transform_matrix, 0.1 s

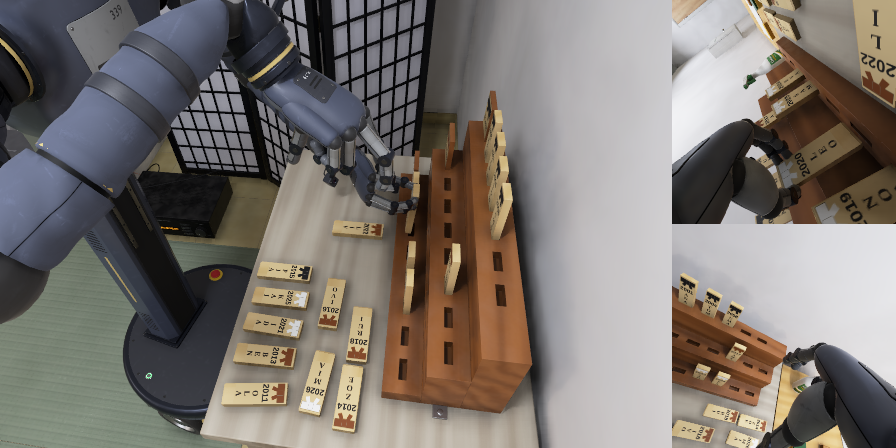R 541 -102 1205, 0 -1 -100, 100 0 0, 96, tips 15 -12 123, 24 105 124, 6 106 125, -10 40 67, -21 39 59. L 587 140 935, 97 20 -12, -20 98 1, 30, tips 15 -24 124, 23 -69 125, 6 -69 125, -11 -42 56, -22 -41 51. Base. Camera 708 -489 1585, -27 60 -76, 93 36 -5
right matrix: 0.000 1.000 -0.003 0.541 1.000 0.000 -0.005 -0.102 -0.005 -0.003 -1.000 1.205; gripper: 0.096; thumb: 0.015 -0.012 0.123; index: 0.024 0.105 0.124; middle: 0.006 0.106 0.125; ring: -0.010 0.040 0.067; little: -0.021 0.039 0.059
left matrix: -0.121 -0.198 0.973 0.587 -0.013 0.980 0.198 0.140 -0.993 0.011 -0.121 0.935; gripper: 0.030; thumb: 0.015 -0.024 0.124; index: 0.023 -0.069 0.125; middle: 0.006 -0.069 0.125; ring: -0.011 -0.042 0.056; little: -0.022 -0.041 0.051
base: 0.000 0.000 0.000

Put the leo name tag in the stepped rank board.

right matrix: 0.000 1.000 -0.002 0.540 1.000 0.000 -0.003 -0.102 -0.003 -0.002 -1.000 1.205; middle: 0.005 0.106 0.125; ring: -0.010 0.040 0.066
left matrix: -0.065 -0.199 0.978 0.591 -0.006 0.980 0.199 0.141 -0.998 0.007 -0.065 0.933; gripper: 0.015; thumb: 0.018 -0.055 0.114; index: 0.022 -0.053 0.120; middle: 0.005 -0.054 0.120; ring: -0.011 -0.043 0.056; little: -0.021 -0.041 0.051
